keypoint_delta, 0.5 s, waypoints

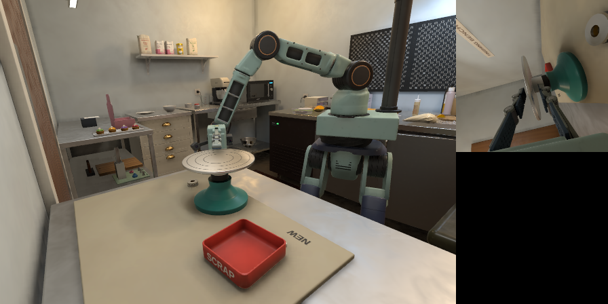R -38 183 612, 4 1 -100, 0 100 1, 34. Camera 306, -1 28 96, 100 5 0

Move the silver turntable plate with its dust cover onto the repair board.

R500500499500534500500466499
